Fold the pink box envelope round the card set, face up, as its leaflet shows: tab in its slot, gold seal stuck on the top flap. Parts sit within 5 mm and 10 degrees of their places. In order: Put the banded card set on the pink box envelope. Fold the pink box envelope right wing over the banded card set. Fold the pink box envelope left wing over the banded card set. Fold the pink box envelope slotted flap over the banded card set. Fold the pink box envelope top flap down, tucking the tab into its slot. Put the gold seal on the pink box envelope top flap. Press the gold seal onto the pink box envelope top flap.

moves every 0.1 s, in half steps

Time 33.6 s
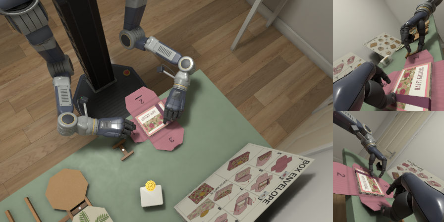C568 R485731323557582502582443503018t513523625i515568625m506544575r490541566l479539559e410723387 L523734337484586452526551582013t515473624i515432625m506457574r490460566l478461560e484719428

R507494507t505506499
Rt505507499
R506502504t505507499
hold
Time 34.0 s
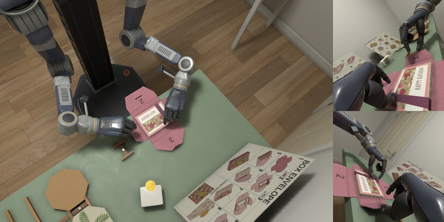C568 R486730324557582502582443503014t515526624i515568625m506544575r490541566l479539559e410723387 L523734337484586452526551582014t515473624i515432625m506457574r490460566l478461560e484719428

Rt504505499
hold
Rt503503500
Lt499524500
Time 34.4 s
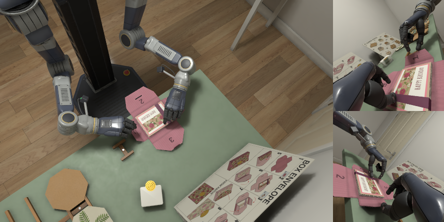C568 R486730324557582502582443503012t516529623i515568625m506544575r490541566l479539559e410723387 L523734337484586452526551582013t515473624i515432625m506457574r490460566l478461560e484719428

Rt502501501
Rt502500501
R496506498 Lt500524501
R491508493 Lt500524502
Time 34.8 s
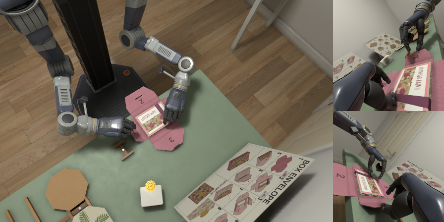C568 R485730323557582502582443503013t516528625i515568625m506544575r490541566l479539559e411723387 L523735337484586452526551582014t515473623i515432625m506457574r490460566l478461560e484719428

R487512489t502500500
R485518489t501499500
R489522493t498498500 Lt499524502
R494524498
